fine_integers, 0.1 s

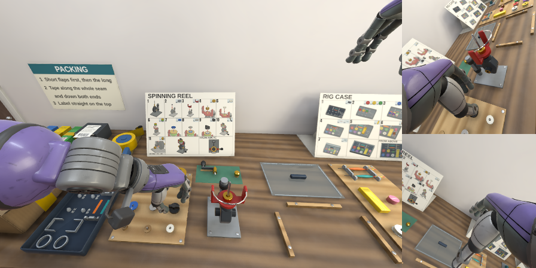R 531 -325 458, 0 0 -100, 100 0 0, 96, tips 15 -12 123, 21 106 124, 4 106 125, -13 107 122. L 401 84 152, 1 -2 -100, -71 71 -2, 32, tips 15 -23 124, 24 -70 125, 7 -70 125, -10 -40 66. Base. Head 3 34. Camera 181 5 513, 82 4 -56, 5 -100 0
53054,-32501,45776,22211,22203,31,9600,1496,-1204,12306,2111,10564,12424,396,10633,12532,-1254,10668,12163,40074,8442,15192,-12045,28982,-369,3160,1493,-2344,12426,2379,-6999,12511,677,-7009,12495,-981,-4009,6643,0,0,0,503,6003

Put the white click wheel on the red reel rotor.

53063,-32487,45830,22205,22199,31,9600,1492,-1200,12307,2112,10562,12425,393,10631,12533,-1256,10666,12164,39849,10054,10983,-8641,30105,-409,3247,1509,-2349,12422,2377,-7010,12509,676,-7019,12492,-977,-3972,6615,4,16,3,507,6015
